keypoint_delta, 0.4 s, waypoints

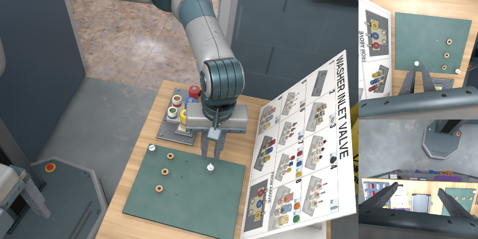R -256 538 172, 0 100 0, 36 0 93, 128. L 79 699 458, -1 100 1, -100 -1 3, 19. Camera 776, 0 78 63, 100 0 0

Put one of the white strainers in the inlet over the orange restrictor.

R500500500500500501499499501 L502531494504500493504499502
